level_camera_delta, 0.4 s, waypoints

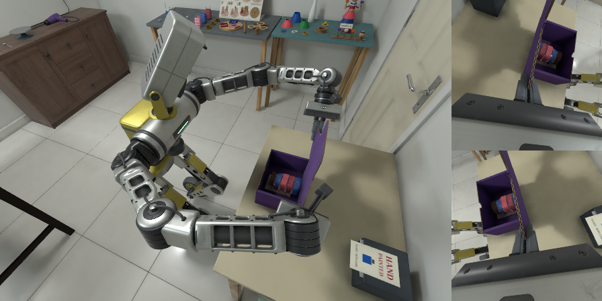R 183 547 242, 31 77 56, 88 0 -48, 2. L 298 546 512, -19 76 -62, -95 0 30, 2. Base. Camera 1502, -3 76 65, 100 5 0

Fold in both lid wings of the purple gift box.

R481499517500550500502 L474500502500450501502
